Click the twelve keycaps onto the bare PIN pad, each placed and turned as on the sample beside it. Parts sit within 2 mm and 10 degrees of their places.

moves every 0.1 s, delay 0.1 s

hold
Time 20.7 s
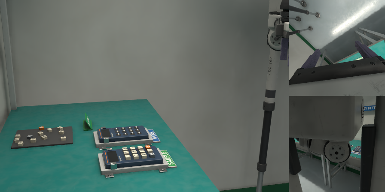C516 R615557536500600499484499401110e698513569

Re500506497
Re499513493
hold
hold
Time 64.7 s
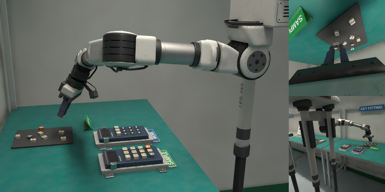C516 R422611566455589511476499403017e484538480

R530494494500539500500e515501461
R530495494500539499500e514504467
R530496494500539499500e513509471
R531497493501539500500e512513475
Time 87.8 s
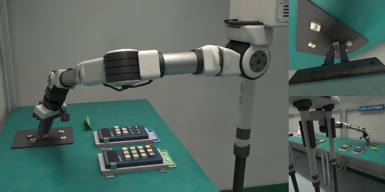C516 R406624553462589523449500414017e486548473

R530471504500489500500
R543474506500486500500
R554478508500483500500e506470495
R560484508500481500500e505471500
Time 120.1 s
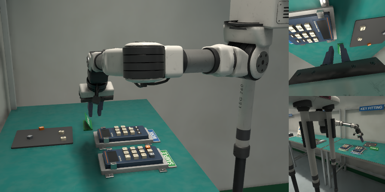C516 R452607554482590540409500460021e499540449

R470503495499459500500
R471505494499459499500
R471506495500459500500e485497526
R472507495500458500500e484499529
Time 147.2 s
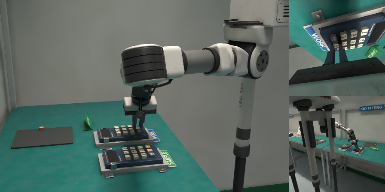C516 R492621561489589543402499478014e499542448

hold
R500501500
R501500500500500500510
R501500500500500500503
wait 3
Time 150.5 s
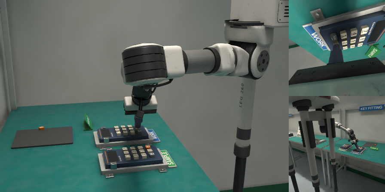C516 R492620561489589544402499478000e499542449

R495487501499500500524
R488482502500499500500
R478481504500498500500
R466483505500496500500e497489506
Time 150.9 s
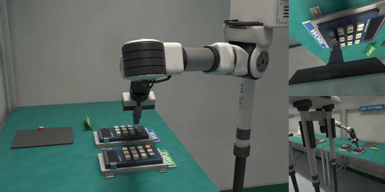C516 R489616561489589543403499478000e499539449

R457485507500496500500e494491510
R447487509501495500500e492497512
R441490510501494500500e489501517
R439494511501494500500e487505520
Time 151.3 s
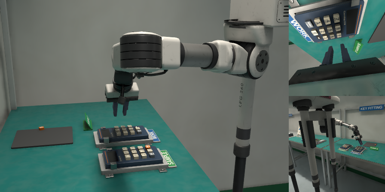C516 R472609564487589543404499472024e497536453

R439496511500494501500e486507522
R438498510500494501500e486510523
R438499510501493501500e486512525
R438502510501493500500e486511529
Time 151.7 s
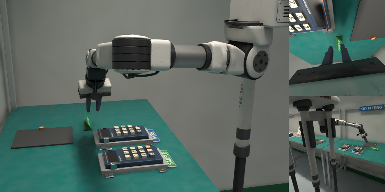C516 R447607569483589542407500464024e491539462

R438505510500494501500e486513533
R439508510500494501500e486515537
R440510510500494501500e488517539
R446512509501494501500e490517539
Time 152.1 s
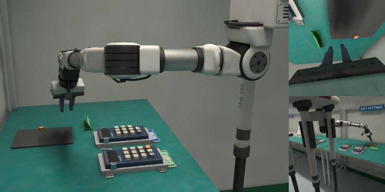C516 R421609573480589541410500456024e485544476

R453515508500495501500e493517539
R463518506500496501500e495516535
R474520504500497501500
R485518502
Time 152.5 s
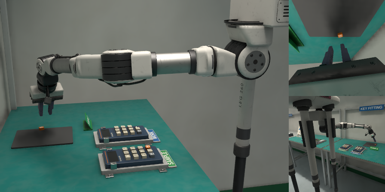C516 R401614576477589541413501450024e482551492

R493514501500499501500
R498508500
hold
hold
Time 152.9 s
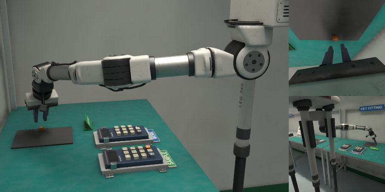C516 R397620576476588540414500448024e481556497

R500500500
R500501500
R500506500
R500510500
R500513501
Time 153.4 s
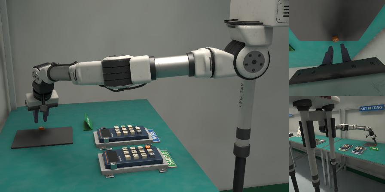C516 R397621576475588540414500448024e481556497

R500512500
R500509500
R500505500
R500503500
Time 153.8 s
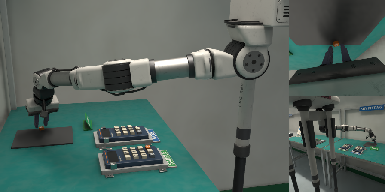C516 R397626576476588540414500448024e482559498

hold
hold
R500500500500499500476
hold
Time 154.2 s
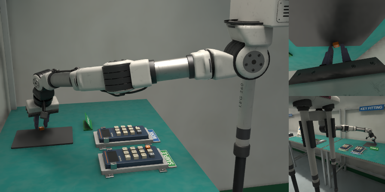C516 R397627576476588540414500448024e482559498

R500499500500500500500
hold
R500500500
hold
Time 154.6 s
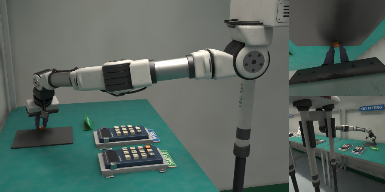C516 R397626576475588540415500448017e482559498

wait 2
R500493500
R502486500500501500500
R508479499500506500500e500487489
R517475498500512500500e499485484
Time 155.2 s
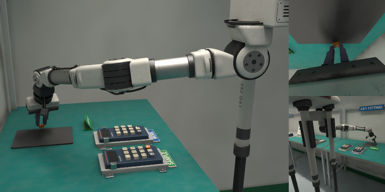C516 R398623576476588540414500449017e482558497

R530474497500519500500
R542476496500526499500
R552481495500532499500e505497470
R559484495500535499500e507497470
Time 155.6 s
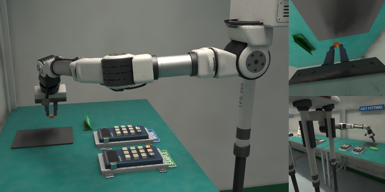C516 R412613575489588545403499477017e482553487

R563487494501536499500e507501473
R564490493501536499500e506503478
R565494493500537499500e506503482
R565497493500537499500e504504488
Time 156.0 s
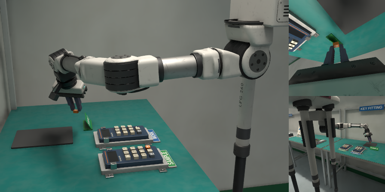C516 R437608573512588546404499527017e485553475

R565498493500537499500e504504490
R565501492500537499500e503504493
R565505492500536499500e502505496
R562507492500535499500e501506499
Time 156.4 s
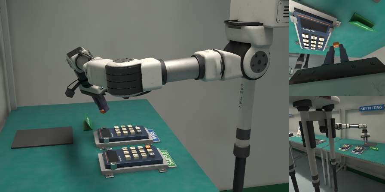C516 R464607570533588533430499572017e487554471

R557510493500533499500e500508502
R550512494500529499500e499509505
R539515495500522499500e499508505
R528517496500516500500
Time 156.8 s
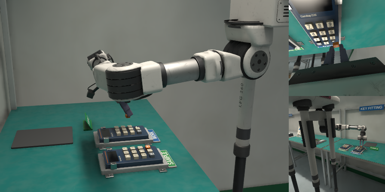C516 R487612567545588516468499595017e487557471

R516516498500509500500
R507514500
R502508500
R500503500
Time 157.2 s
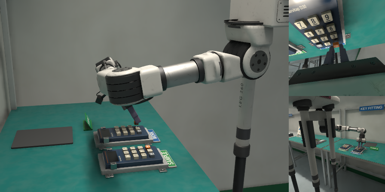C516 R492618566546588511478499598017e487560472

hold
hold
R500502501
R500504501
R500505501500499500500
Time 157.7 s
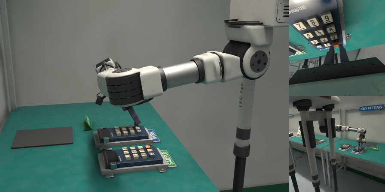C516 R492619566546588511478499598017e487561472

R500504500
R500504500
R500504500
R500504500
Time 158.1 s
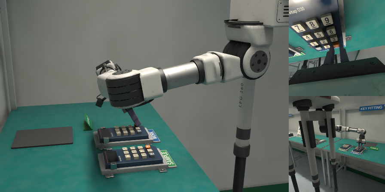C516 R492620566546588511477499597017e487562472

R500504500
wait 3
R500501501500500500510
R500500501500500500503
hold
hold
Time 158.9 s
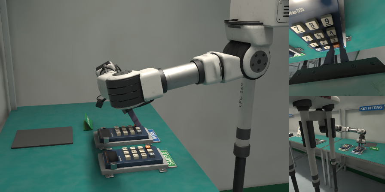C516 R492621566546588511477500597017e487562472

hold
hold
hold
R500498500
R500496500
